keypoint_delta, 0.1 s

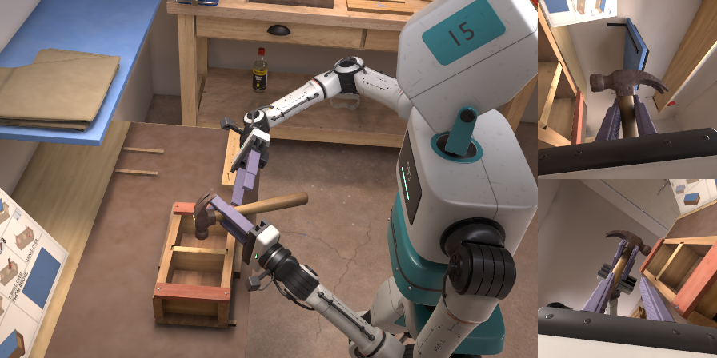R -4 941 1008, -11 5 -99, -40 91 9, 52. L -64 916 939, -74 -21 64, 10 -97 -21, 24. Base. Camera 1974, 4 66 75, 100 -6 0

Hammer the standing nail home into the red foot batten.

R512496493485491502505498498 L500499500499521505503477495 B500500500
